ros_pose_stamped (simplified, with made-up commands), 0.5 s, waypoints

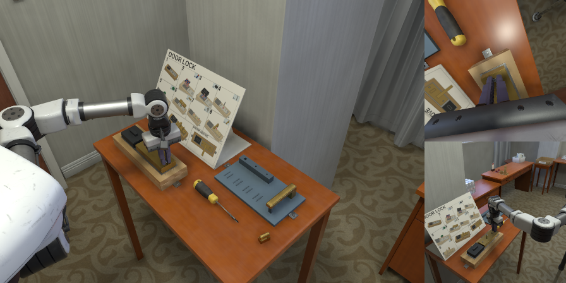R 716 49 82, -1 0 -100, -83 55 0, 8. Base. Camera 79 -504 865, 65 38 -65, 48 -88 -4
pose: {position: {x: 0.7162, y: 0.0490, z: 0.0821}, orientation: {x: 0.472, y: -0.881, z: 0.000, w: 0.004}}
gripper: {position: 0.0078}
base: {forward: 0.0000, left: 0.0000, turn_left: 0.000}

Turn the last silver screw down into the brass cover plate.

pose: {position: {x: 0.7175, y: 0.0487, z: 0.0832}, orientation: {x: -0.032, y: -0.999, z: 0.001, w: 0.002}}
gripper: {position: 0.0000}
base: {forward: 0.0002, left: 0.0000, turn_left: 0.000}
